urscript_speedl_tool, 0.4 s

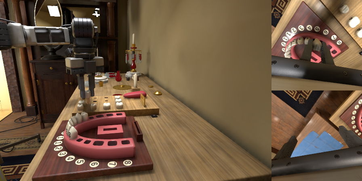R -327 11 201, 0 100 0, 46 0 89, 110. L -163 164 560, 0 100 0, 77 0 64, 22. Base. Camera 298, 0 26 97, 100 -1 0

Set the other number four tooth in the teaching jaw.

speedl(in_tool([0.000, 0.000, 0.000, 0.00, 0.00, 0.00]), a=5) # right
rq_move(0) # right
speedl(in_tool([-0.186, -0.128, 0.006, 0.01, 0.01, -0.59]), a=5) # left
rq_move(255) # left
set_base([0.000, 0.000, 0.000])
